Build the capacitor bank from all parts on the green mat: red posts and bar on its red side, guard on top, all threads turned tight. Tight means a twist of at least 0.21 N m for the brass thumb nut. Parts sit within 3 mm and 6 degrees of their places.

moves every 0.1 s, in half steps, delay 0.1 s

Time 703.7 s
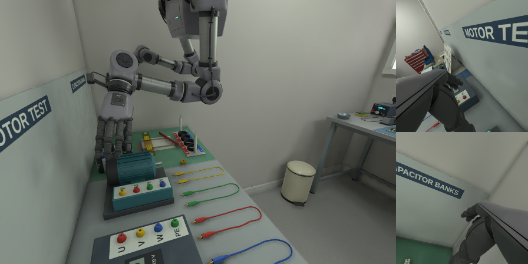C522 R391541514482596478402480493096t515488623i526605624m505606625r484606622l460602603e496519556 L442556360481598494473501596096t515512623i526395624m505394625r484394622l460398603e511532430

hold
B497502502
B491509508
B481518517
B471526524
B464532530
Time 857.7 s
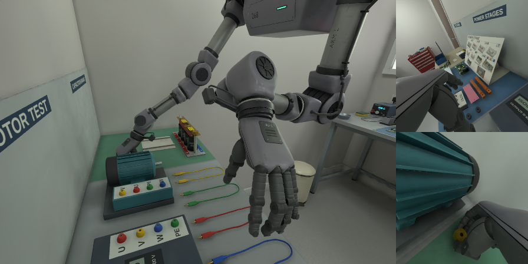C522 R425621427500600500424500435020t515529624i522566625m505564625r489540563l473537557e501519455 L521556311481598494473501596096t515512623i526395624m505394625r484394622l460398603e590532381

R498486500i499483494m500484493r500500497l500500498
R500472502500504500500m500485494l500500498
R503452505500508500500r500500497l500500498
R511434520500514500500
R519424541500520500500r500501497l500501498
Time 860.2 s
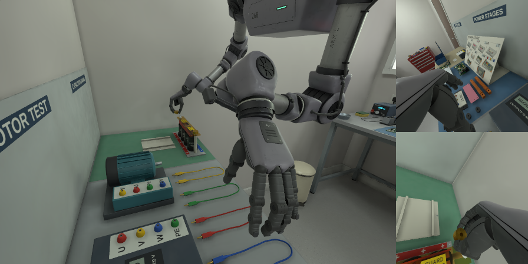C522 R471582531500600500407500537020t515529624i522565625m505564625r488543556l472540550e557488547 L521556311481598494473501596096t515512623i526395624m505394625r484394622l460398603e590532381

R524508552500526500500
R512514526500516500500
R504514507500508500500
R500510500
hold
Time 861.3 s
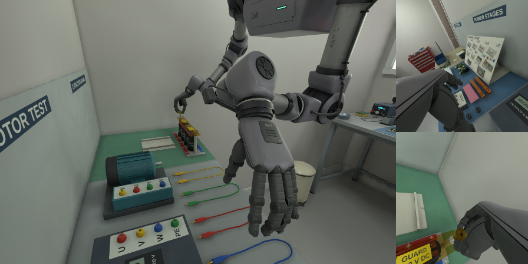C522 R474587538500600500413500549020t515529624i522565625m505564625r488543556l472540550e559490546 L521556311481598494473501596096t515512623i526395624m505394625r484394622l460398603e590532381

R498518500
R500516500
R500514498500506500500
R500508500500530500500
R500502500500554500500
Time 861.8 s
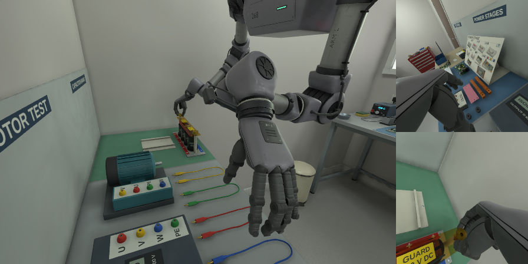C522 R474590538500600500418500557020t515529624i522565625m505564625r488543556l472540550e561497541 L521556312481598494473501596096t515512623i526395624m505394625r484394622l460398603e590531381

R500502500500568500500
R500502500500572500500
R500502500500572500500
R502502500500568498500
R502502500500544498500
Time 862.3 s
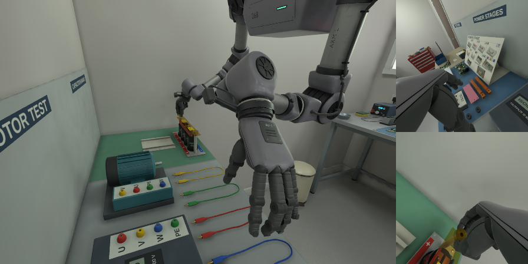C522 R474590538499600500466500594020t515529624i522565625m505564625r488543556l472540550e557510530 L521556311481598494473501596096t515512623i526395624m505394625r484394622l460398603e590532381

hold
hold
hold
Rt504524491i499487496m500489495
Rt501508498i500496499m500496499
Rt500499500i500501500m500501500
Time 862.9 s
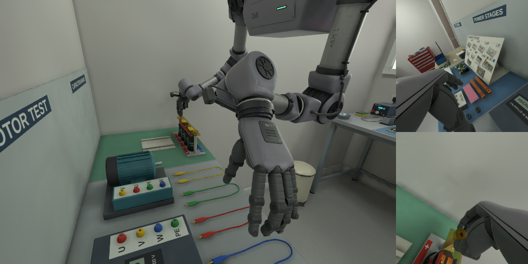C522 R474590538500600500473500596021t515529624i522566625m505564625r488543556l472540550e556511528 L521556311481598494473501596096t515512623i526395624m505394625r484394622l460398603e590532381

hold
hold
Rt500499500i500501500m500501500
Rt500497500i500503500m500503500
Rt500492500i501507500m500508500r500499503l500499503
Rt500493500i501507500r500498506l500499504
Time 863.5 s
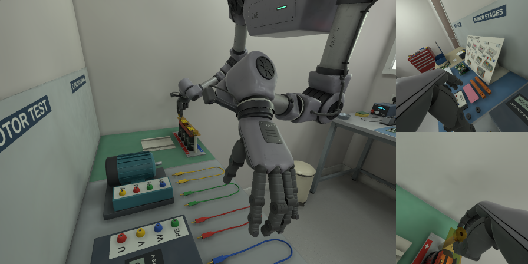C522 R474591538500600500473500596031t515524624i523571625m505569625r488542556l472540551e556511528 L521556311481598494473501596096t515512623i526395624m505394625r484394622l460398603e590532381

Rt500496500i500504500m500504500r500498506l500499505
Ri500500501r500499506l500499505
Ri500498500l500499504
R500500498i500499500r500500503l500499503
R503500485
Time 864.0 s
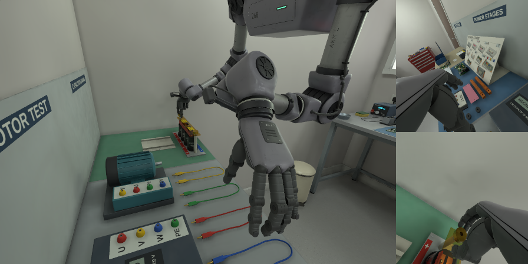C522 R474591537500600500473500596038t515520624i523573625m505573625r489540565l473538558e556511528 L521556311481598494473501596096t515512623i526395624m505394625r484394622l460398603e590532381

R509498474l500500501
R517498476
R525500484500500500500i500496500
R536502494i499491499m500495499
R537502508i499486499
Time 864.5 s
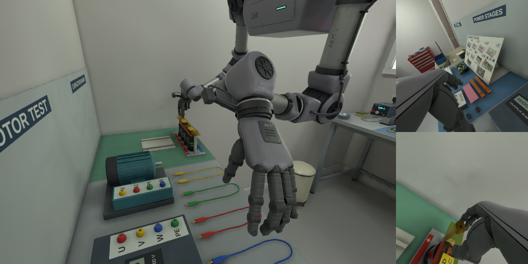C522 R480590534500600501473499596043t515520624i524583626m505573625r489540566l473538559e561512527 L521556312481598494473501596096t515512623i526395624m505394625r484394622l460398603e589532381

R515502542500490500500i498483498m500499500
R484502569500482500500i499487498
R465498557500486500500i500498499m500501500
R459498517i500504501
R456502487i500505501
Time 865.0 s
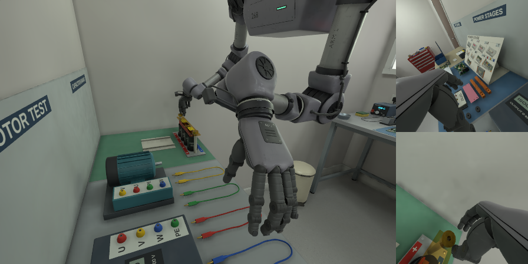C522 R476590545500600500465500594037t512519624i523570624m505573625r489540566l473538559e557505535 L521556312481598494473501596096t515512623i526395624m505394625r484394622l460398603e590532381

R449500480i500504501
R442498478t508503501
R449498474500498502500t512510501
R484498454500492500500t511515500
R526502431500484500500t503505500
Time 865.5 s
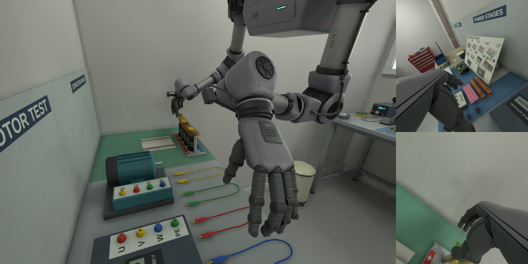C522 R466590538500600500462500592037t516521624i523573625m505573625r489540566l473538559e552513528 L520556312481598494473501596096t515512623i526395624m505394625r484394622l460398603e589532381

R542502446t499500500
R542500487500494500500t497498500
R546500515
R561504526m500493499
R560506524500504498500m500485498
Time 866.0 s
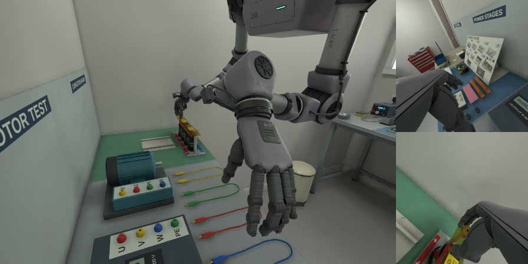C522 R476590533499600500455499589047t515521624i524581626m505585627r489540566l473538559e562510529 L520556312481598494473501596096t515512623i526395624m505394625r484394622l460398603e589532381

R550506524500502498500i499492499m500484497
R512504545500492498500i499486499m500494498
R471500566500484500500i499489499m500501500
R454498551500488500500i500498500m500504501
R459500511i500502500
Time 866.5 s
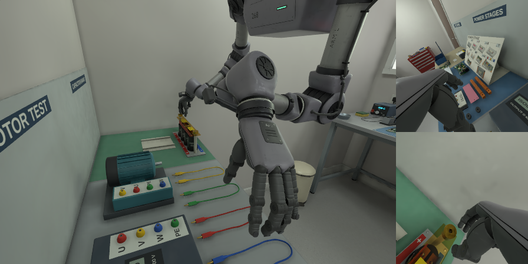C522 R476590545500600500449500586035t515521624i523571625m505572625r489540566l473538559e559501538 L521556312481598494473501596096t515512623i526395624m505394625r484394622l460398603e590532381

R457502481
R451498472
R448498468t508502500
R453496461499498504500t512507501
R487496448500492502500t514515500
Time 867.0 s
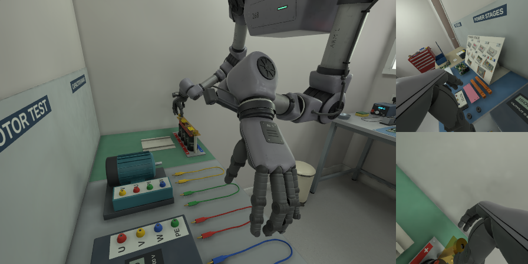C522 R466591538500600500447500585042t513516624i523573625m505573625r489540566l473538559e554509531 L521556311481598494473501596096t515512623i526395624m505394625r484394622l460398603e590532381

R535500437500484500500t505507500
R552504456500488500500t500501500
R544500495t498498500
R544500523500500500500t498498500
R557504535m500493498
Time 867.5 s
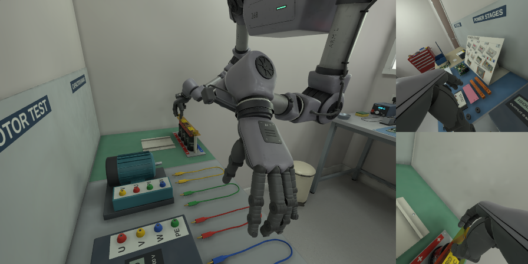C522 R474590532499600500440499580043t516521624i523573625m505585627r489540566l473538559e563508531 L520556311481598494473501596096t515512623i526395624m505394625r484394622l460398603e589532381

R557506535m500486497
R544506533500502498500m500484496
R504504546500492498500i499486499m500494499
R460502562500484498500i499488499m500501501
R445498540500488500500i500497500m500504501
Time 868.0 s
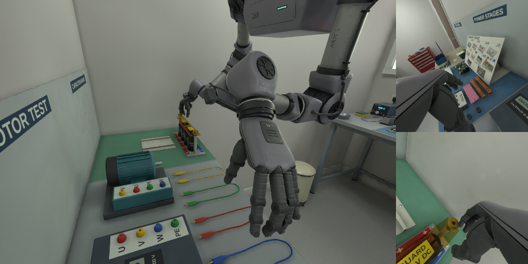C522 R478591544500600500436500576035t515520624i523571625m505570624r489540566l473538559e561498540 L521556311481598494473501596096t515512623i526395624m505394625r484394622l460398603e590532381

R455498501i500502501m500503501
R463502473
R457500462i500502500
R452498459t508503501
R457496454498498502500t511508501
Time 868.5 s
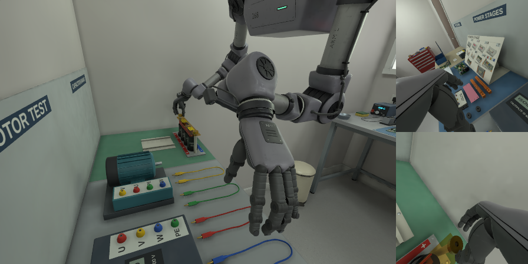C522 R469591540501600500434501575049t507509624i523573625m505573625r489540566l473538559e556505535 L521556312481598494473501596096t515512623i526395624m505394625r484394622l460398603e590532381

R499496449500490502500t512515500
R547500445500484500500t503505500
R560504466500488500500t499500500
R544500503
R539500530t498498500
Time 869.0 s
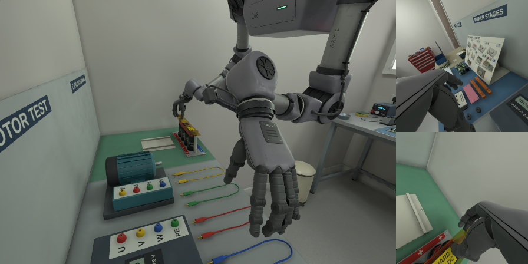C522 R474590530499600500427499568039t516521625i523573625m505579627r489540566l473538559e564505533 L520556311481598494473501596096t515512623i526395624m505394625r484394622l460398603e590532381

R549504545m500494498
R548506543m500487497
R541506538500502498500m500485497
R510504537500492498500i499487500
R479502533500484498500i499488499m500501500
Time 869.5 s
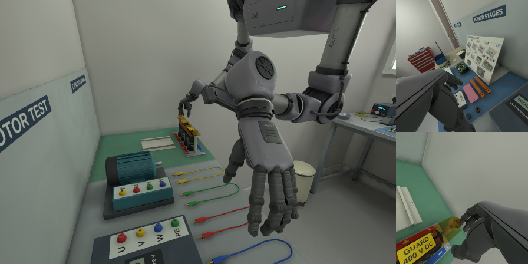C522 R482591540500600500425500566037t515520625i523575626m505570624r489540566l473538559e565495541 L521556311481598494473501596096t515512623i526395624m505394625r484394622l460398603e590532381

R474498524500488500500i500496500m500503501
R492498510i500501500m500503501
Ri500503500
hold
hold
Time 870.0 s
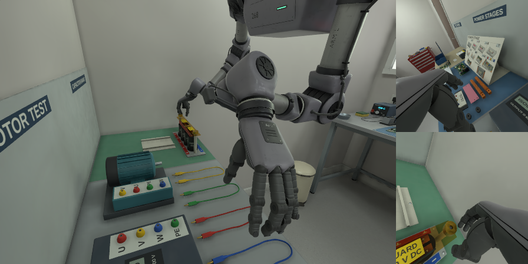C522 R478591543500600500422500562038t515520625i523573625m505573625r489540566l473538559e562493543 L521556311481598494473501596096t515512623i526395624m505394625r484394622l460398603e590532381

hold
R486500511
R471500518
R462500506
R466502485
R468502466
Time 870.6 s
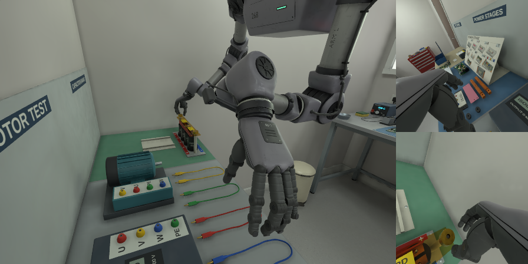C522 R473591545500600500422500562038t514520625i523573625m505573625r489540566l473538559e558497542 L521556312481598494473501596096t515512623i526395624m505394625r484394622l460398603e590532381

R464498457
R461498451t509503500
R467498450498498502500t511510500
R508498451500490502500t511515499
R558500455500484500500t503505500
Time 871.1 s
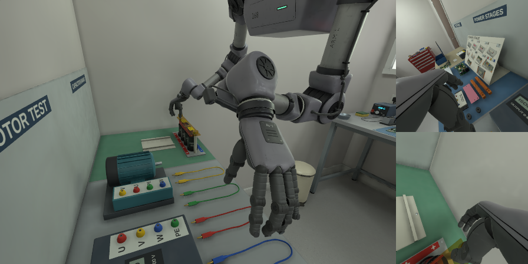C522 R466591534500600500420500561038t515520624i523573625m505573625r489540566l473538559e559505535 L520556311481598494473501596096t515512623i526395624m505394625r484394622l460398603e589532381

R563502478500488500500t499499500
R541500510
R532500536
R540504553
R542504554m500488497
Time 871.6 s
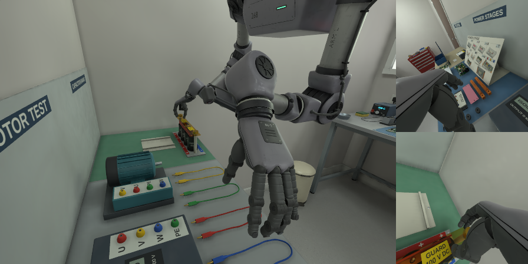C522 R477591533499600500416499554044t515521624i523575625m505585627r489540566l473538559e564497540 L520556311481598494473501596096t515512623i526395624m505394625r484394622l460398603e589532381

R532506546502502498500m500485496
R489504545500494498500i499487499m500494498
R444502543500488498500i499488499m500501500
R437498520500490500500i500497500m500503501
R456500487i500501500m500503501
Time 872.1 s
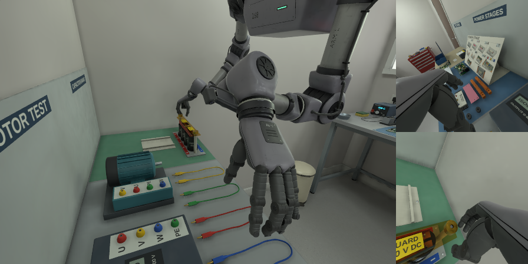C522 R474591545500600500413500549035t515520624i523571625m505571624r489540566l473538559e558493544 L521556312481598494473501596096t515512623i526395624m505394625r484394622l460398603e590532381

R474502463i500503500m500501501
R469498451
R468498446t508503501
R474498446t511509501
R513498456t510514500
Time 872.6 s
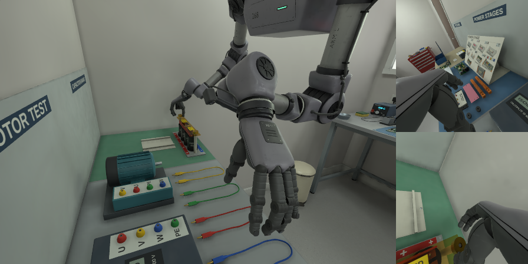C522 R467591536500600500412500548044t513514625i523573625m505573625r489540566l473538559e557502538 L521556311481598494473501596096t515512623i526395624m505394625r484394622l460398603e590532381

R559500463t502505500
R564502484t499500500
R540500514
R529500539
R537502556t499499500m500495499
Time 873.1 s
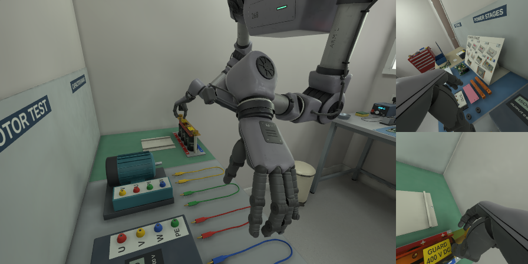C522 R476591531499600499412499548041t516521625i523573625m505581627r489540566l473538559e564497540 L520556311481598494473501596096t515512623i526395624m505394625r484394622l460398603e589532381

R539504555m500488498
R529506547m500486497
R487504544i499487500
R445500539i499488500m500501500
R438496515i500497500
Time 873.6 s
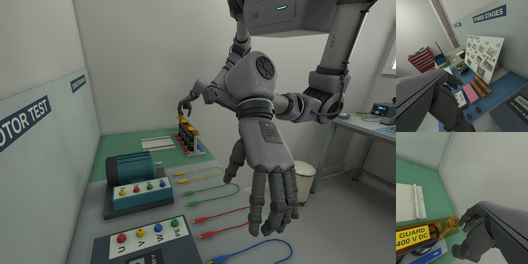C522 R478592544500600500413500549036t515521625i523573625m505570624r489540566l473538559e560491545 L521556311481598494473501596096t515512623i526395624m505394625r484394622l460398603e590532381

R458498487i500501500
R472502463
R471500453i500502500
R470500445t508502500
R474498444t511507500
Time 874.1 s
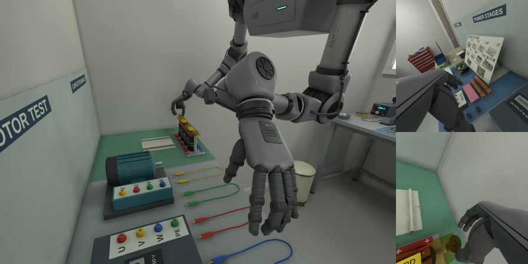C522 R469592540501600501413501549046t503511624i523573625m505573625r489540566l473538559e558500540 L521556312481598494473501596096t515512623i526395624m505394625r484394622l460398603e590532381

R509496449t514514500
R555500461t505505500
R565504488t501500500
R540500514t498498500
R523500530
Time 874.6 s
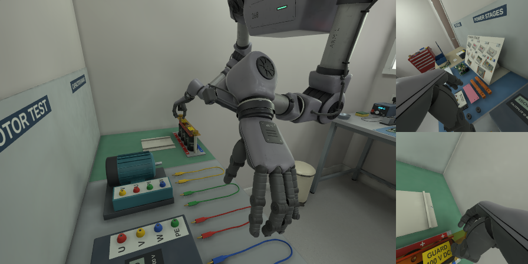C522 R475591530499600500412499548039t517521624i523573625m505577626r489540566l473538559e565499538 L521556311481598494473501596096t515512623i526395624m505394625r484394622l460398603e590532381

R521502539m500496499
R514502544m500495499
R507504541m500491498
R505504522m500489497
Rm500490498
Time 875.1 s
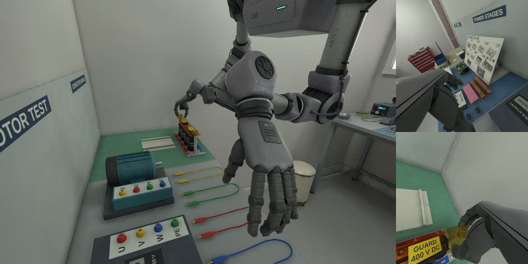C522 R476591536499600500412500548041t515520624i523575626m505577626r489540566l473538559e563496541 L521556312481598494473501596096t515512623i526395624m505394625r484394622l460398603e590532381

R503502503i500498500m500491498
Ri500497500m500491498
Ri500499500m500496499
Rt500504500m500499499
Rt500508501
Rt500510501m500499500
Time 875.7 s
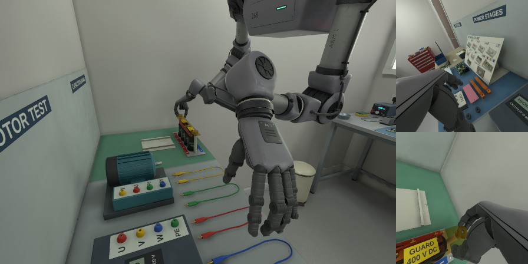C522 R476591536500600500413500548038t515522624i523575626m505576626r489540566l473538559e563496541 L521556311481598494473501596096t515512623i526395624m505394625r484394622l460398603e590532381

Rt500501500i500497500m500497500
Rt500508497i499492499m500492498r500500498l500500499
Rt502518493i499486497m500486496r500500497l500500497
Rt503527489i499482495m500483494r500500497
Rt502519492r500500497l500500498
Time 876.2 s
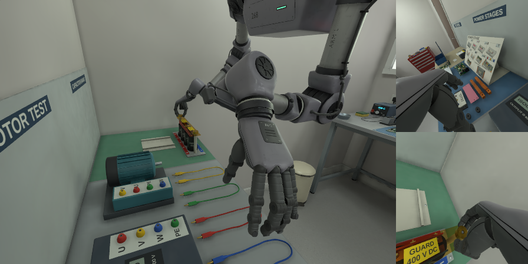C522 R476591536499600500413500549021t516536622i523572625m505574625r489540563l473538557e563496541 L520556311481598494473501596096t515512623i526395624m505394625r484394622l460398603e589532381

R506500501t502520491i498481495m500482494r500500497l500500498
R506500501500504498500r500500497l500500498
R506500499500518498500r500501497l500500498
R506500499500532500500m500482494r500501497l500501498
R505502497500538500500l500501498
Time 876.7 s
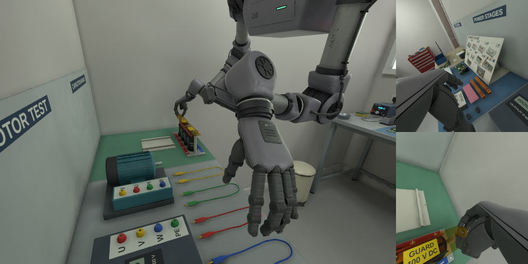C522 R475591536500600500417500555020t514537621i523571625m505574625r488541559l473538554e563498539 L520556311481598494473501596096t515512623i526395624m505394625r484394622l460398603e589532381

R506502499500540498500
R506502499500542498500t507520491r500501499l500501498
R506502499502542498500
R506502499502542498500
R508502498500542498500t510521491r500501499l500501499
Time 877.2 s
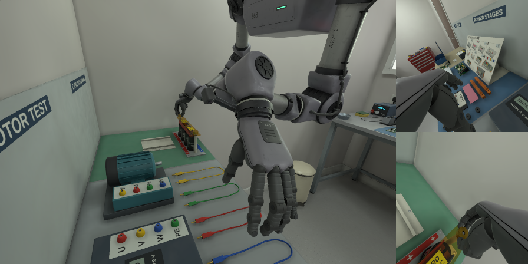C522 R474591535499600500440499580021t511536621i523570625m505574625r488542557l472539551e561507532 L520556311481598494473501596096t515512623i526395624m505394625r484394622l460398603e589532381

R508502500500544498500
R510502500500544498500t505518492m500480493
R510502500502542498500i499485496
R512502499501542496500
R512502499499544496500
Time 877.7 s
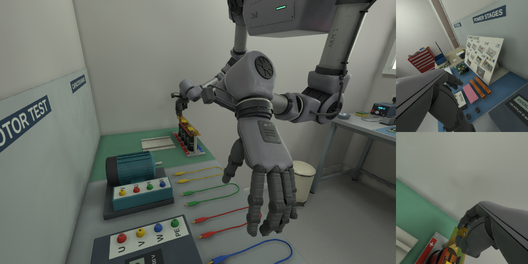C522 R473591535498600500472499596017t515539621i522568625m505575626r488543556l472540551e556514525 L520556311481598494473501596096t515512623i526395624m505394625r484394622l460398603e589532381

R512504499499544496500t503518491i499485495m500481493
R516504499499544496500t499514493
R516504497499540496500i499488496m500481493
R518504496501528496500
hold
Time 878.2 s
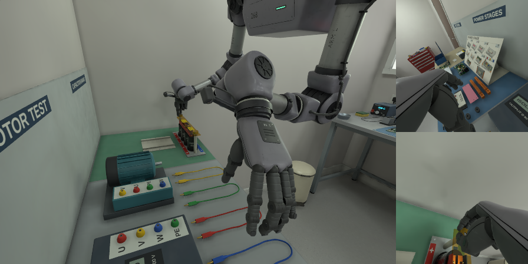C522 R471591535498600500505500600011t517543619i522563624m505575626r488543556l472540551e549518521 L520556312481598494473501596096t515512623i526395624m505394625r484394622l460398603e589532381

R522504495
hold
Rt501510495i499493497m500485495
R522504499t500503499i500497499m500495499
R521504504t500499500i500501500m500500501
R522504506m500501500
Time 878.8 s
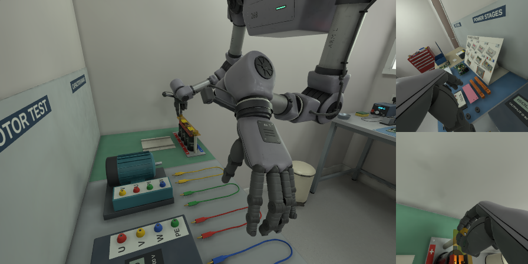C522 R471591536499600500507500600014t517541620i522564625m505577626r488543556l472540551e549518521 L520556311481598494473501596096t515512623i526395624m505394625r484394622l460398603e590531381

R520504508
R519504510t499500499i500500499
R517502513t498499500i500502500m500503500
R516488509t497490501i501508500m500506499r500499503l500499502
R516466507500502498500t495480503i501513501m500508500r500499505l501498505
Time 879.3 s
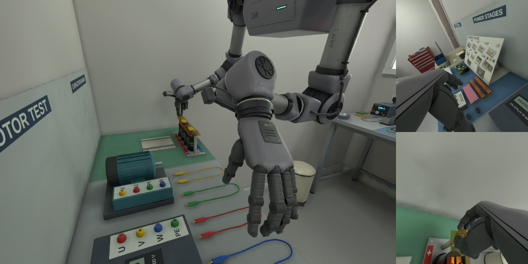C522 R473589537500600500509500600026t518534621i522569625m505580626r488543556l472540551e549516523 L520556311481598494473501596096t515512623i526395624m505394625r484394622l460398603e590532381

R517438502t495473502i501516500m500509499r500499505l501497506
R520416498t498478502m500510500r500499505l500498505
R547416490t500486501i501510500m500510500r500499505l500500504
R574428484t501491501i501509501m500511500r500499504
R591448478t501493500i501508500m500509499
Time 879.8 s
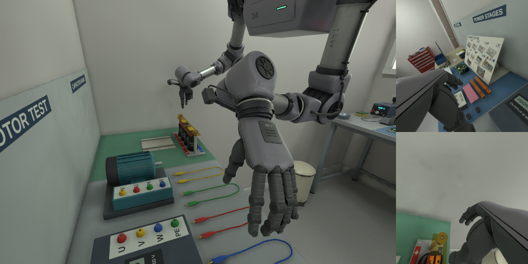C522 R484570536499600501509500600073t514504625i524589625m505596626r489541565l473538559e553496543 L521556311481598494473501596096t515512623i526395624m505394625r484394622l460398603e590532381

R601462476t501495500m500504500r500499501l500500501
R603478476i500502500
R591492478m500498500
R568504481m500497500
R543508489m500497500
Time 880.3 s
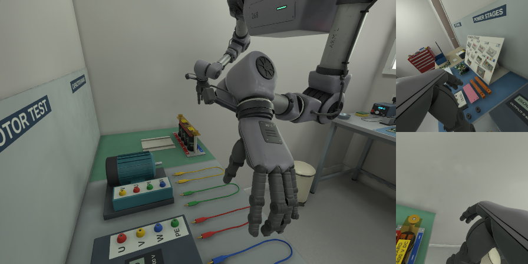C522 R508565530500600500509500600082t515499624i525594625m505599625r489540566l473538560e566484548 L521556311481598494473501596096t515512623i526395624m505394625r484394622l460398603e590532381

R520508496m500497500
hold
Rm500498500
hold
hold
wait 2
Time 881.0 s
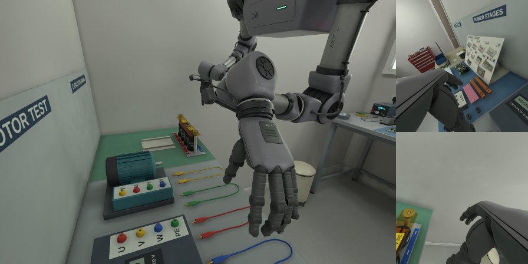C522 R511566529500600500509500600080t515499624i525594626m505595625r489540566l473538560e571486545 L521556311481598494473501596096t515512623i526395624m505394625r484394622l460398603e590532381

R498500500
hold
hold
hold
hold
hold
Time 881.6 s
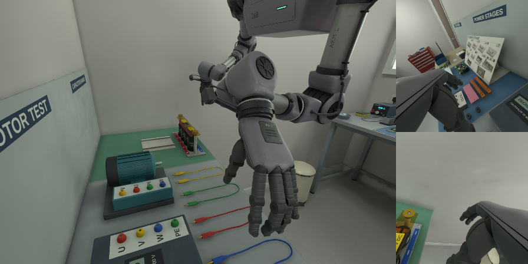C522 R510566529500600500509500600080t515499624i525594626m505595625r489540566l473538560e571486545 L521556311481598494473501596096t515512623i526395624m505394625r484394622l460398603e590532381

hold
hold
hold
hold
hold
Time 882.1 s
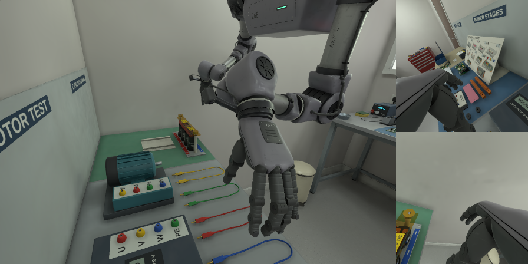C522 R510566529500600500509500600080t515499624i525594626m505595625r489540566l473538560e571486545 L521556311481598494473501596096t515512623i526395624m505394625r484394622l460398603e590532381

done
